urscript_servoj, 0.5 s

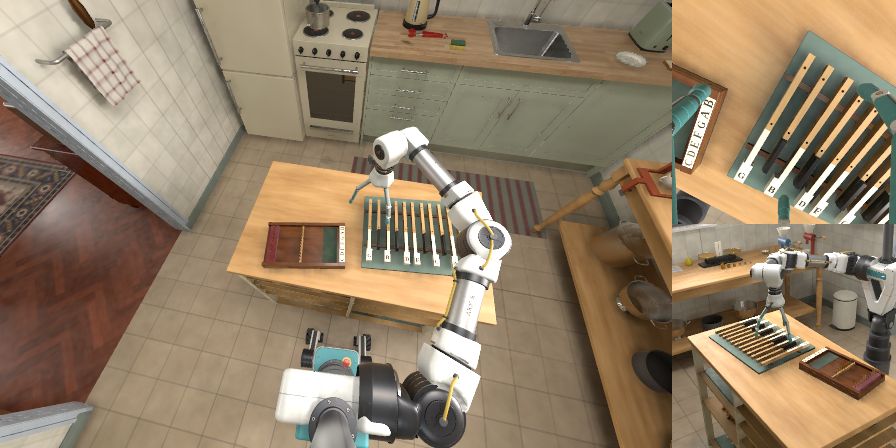R joints 108 24 -95 61 -80 96 -54, 673 -97 158, -1 0 -100, 1 -100 0, 175, tips 0 -96 200, 83 48 200, -83 48 200. Torso joints 271. Base. Camera 135 1 957, 47 5 -88, 10 -99 0
servoj([1.8906, 0.4270, -1.6606, 1.0621, -1.3958, 1.6707, -0.9462])
rq_move(0)
set_thumb([0.000, -0.096, 0.200])
set_index([0.083, 0.048, 0.200])
set_middle([-0.083, 0.048, 0.200])
set_torso([0.271])
set_base([0.000, 0.000, 0.0000])

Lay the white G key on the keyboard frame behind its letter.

servoj([1.9268, 0.4622, -1.5690, 1.1513, -1.4544, 1.7236, -0.8827])
set_torso([0.225])
set_base([0.000, 0.000, 0.0001])
